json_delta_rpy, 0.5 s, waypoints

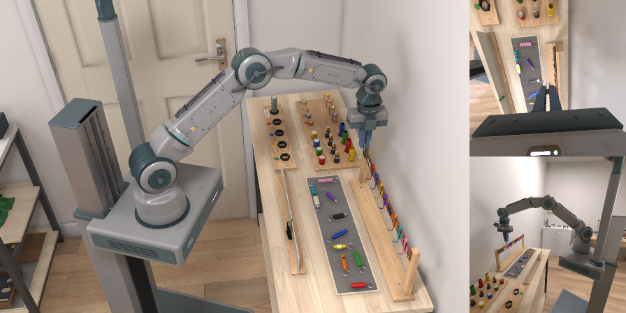R 591 366 248, -1 -1 -100, 92 38 -1, 6. Base. Camera 685 -926 1218, -30 73 -62, 94 32 -7

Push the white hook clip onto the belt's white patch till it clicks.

{"arm": {"position": {"x": 22.8, "y": 9.6, "z": -21.5}, "rotation": {"roll": 1.0, "pitch": -0.5, "yaw": 1.3}}, "base": {"forward": 0.3, "left": 0.0, "turn_left": 0.0}}
